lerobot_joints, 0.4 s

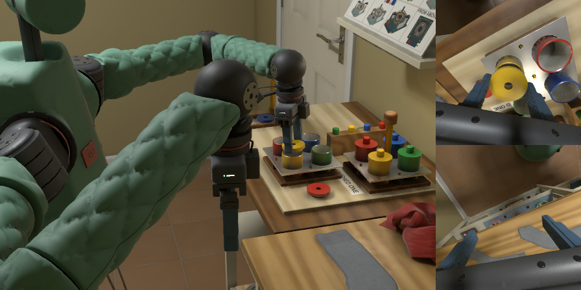R joints 115 86 -85 136 -67 109 -126, 447 -424 1124, 0 0 -100, 0 100 0, 110. L joints 83 56 -77 126 87 -94 41, 630 206 954, 8 -4 -100, 47 88 0, 57. Torso joints 578. Base. Camera 436 -1180 1603, 0 91 -42, 100 -1 -4
{"right_j1.pos": 114.6, "right_j2.pos": 86.2, "right_j3.pos": -85.0, "right_j4.pos": 136.0, "right_j5.pos": -67.1, "right_j6.pos": 108.8, "right_j7.pos": -126.4, "right_grip.pos": 100, "left_j1.pos": 82.6, "left_j2.pos": 55.7, "left_j3.pos": -76.8, "left_j4.pos": 126.2, "left_j5.pos": 87.3, "left_j6.pos": -94.1, "left_j7.pos": 41.5, "left_grip.pos": 52, "t1.pos": 578.3, "forward.pos": 0.0, "left.pos": 0.0, "turn_left.pos": 0.0}

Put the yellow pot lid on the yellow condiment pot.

{"right_j1.pos": 114.5, "right_j2.pos": 86.2, "right_j3.pos": -85.0, "right_j4.pos": 136.0, "right_j5.pos": -67.1, "right_j6.pos": 108.7, "right_j7.pos": -126.4, "right_grip.pos": 100, "left_j1.pos": 82.5, "left_j2.pos": 55.8, "left_j3.pos": -76.9, "left_j4.pos": 126.2, "left_j5.pos": 87.1, "left_j6.pos": -94.0, "left_j7.pos": 41.3, "left_grip.pos": 43, "t1.pos": 578.3, "forward.pos": 0.0, "left.pos": 0.0, "turn_left.pos": 0.0}
